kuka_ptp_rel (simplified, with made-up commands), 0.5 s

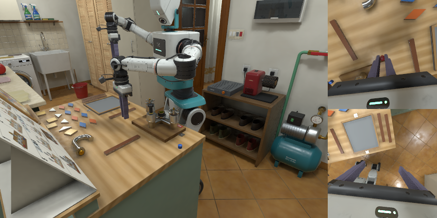R joints 128 50 -102 111 -62 97 -120, 384 -217 260, 0 0 -100, 0 -100 0, 128. L joints 83 57 -85 106 86 -90 58, 447 278 62, 1 0 -100, 17 -99 0, 17. Torso joints 369. Base. Camera 584 1122 481, -35 -84 -42, -92 39 -2

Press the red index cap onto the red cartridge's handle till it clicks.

R: PTP_REL {A1 0.04, A2 -0.03, A3 0.03, A4 0.03, A5 0.03, A6 0.01, A7 0.06}
L: PTP_REL {A1 8.27, A2 7.76, A3 7.59, A4 6.70, A5 9.88, A6 -12.19, A7 -0.07}
L: GRIP(6.9)
